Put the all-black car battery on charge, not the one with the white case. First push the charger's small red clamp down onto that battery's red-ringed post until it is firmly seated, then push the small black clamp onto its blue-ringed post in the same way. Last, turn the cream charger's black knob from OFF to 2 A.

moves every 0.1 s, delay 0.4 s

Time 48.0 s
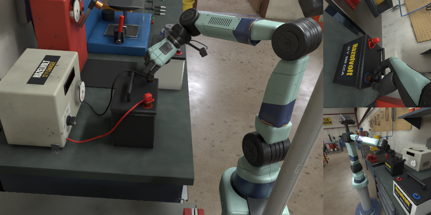C536 R499650512458588524446497416029t513525624i523569626m507570625r490541557l478541552e596583457

Rr500500502
Rr500500502l500500502
Rr500500502
R500501500
Rl501500501
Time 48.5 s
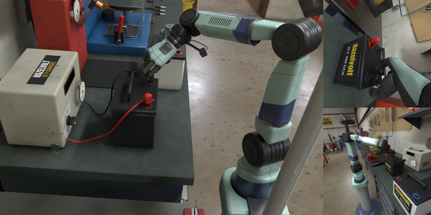C536 R499650512458588524446497416058t515510624i524584626m506583625r490541563l478539557e596583457

hold
R502493500
R503484498
R503470496500501499500
R498462492498503498500
R480465486494508495500
R460474480490514492500
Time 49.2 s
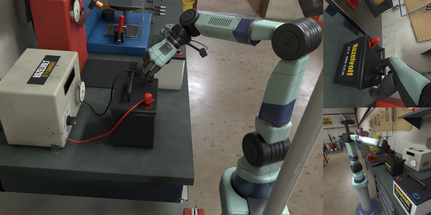C536 R499650512458588524446497416058t515510624i524584626m506583625r490541566l479539560e596583457

R442486476487519489500
R433494474485522488500
R429499474485524487500
R429501474485526488500e459509532
